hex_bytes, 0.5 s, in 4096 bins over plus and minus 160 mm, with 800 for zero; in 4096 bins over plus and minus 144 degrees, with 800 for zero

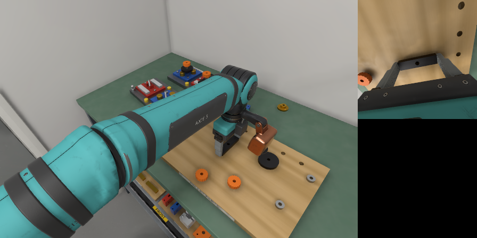R 117 527 438, 0 100 0, 72 0 69, 88. Camera 560, -6 68 73, 100 8 0

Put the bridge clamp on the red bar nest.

98582169D8028008004B2
